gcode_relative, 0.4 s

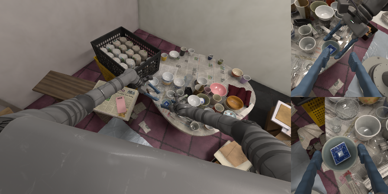R 572 -56 111, 51 40 -77, 61 -79 0, 87. L 546 39 247, 0 -74 -67, -100 0 0, 47. Camera 86 16 991, 50 12 -86, 23 -97 0

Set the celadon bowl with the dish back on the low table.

T1 G91 G1 X11.9 Y3.4 Z-39.0 A-0.2 B-0.4 C-12.5 S77.2
